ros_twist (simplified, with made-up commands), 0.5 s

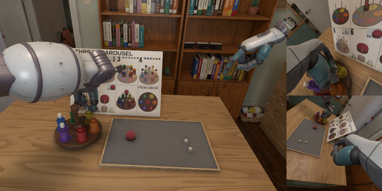R 802 -261 251, 0 0 -100, 39 92 0, 0, tips 44 96 117, 40 136 150, 8 50 80. L 842 355 81, 1 0 -100, -63 -78 0, 1, tips 25 -42 132, 28 -71 135, 9 -56 79. Camera 181 204 530, 86 -10 -50, -10 -99 3

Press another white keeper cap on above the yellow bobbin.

right_twist: {linear: {x: 0.000, y: 0.000, z: 0.000}, angular: {x: 0.00, y: 0.00, z: 0.00}}
right_gripper: {position: 0.000}
right_thumb: {thumb_x: 0.000, thumb_y: 0.000, thumb_z: 0.000}
right_index: {index_x: 0.000, index_y: 0.000, index_z: 0.000}
right_middle: {middle_x: 0.000, middle_y: 0.000, middle_z: 0.000}
left_twist: {linear: {x: 0.000, y: 0.001, z: -0.003}, angular: {x: 0.00, y: 0.00, z: 0.00}}
left_gripper: {position: 0.015}
left_thumb: {thumb_x: -0.003, thumb_y: 0.033, thumb_z: 0.009}
left_index: {index_x: -0.005, index_y: -0.038, index_z: 0.009}
left_middle: {middle_x: 0.000, middle_y: 0.001, middle_z: 0.013}
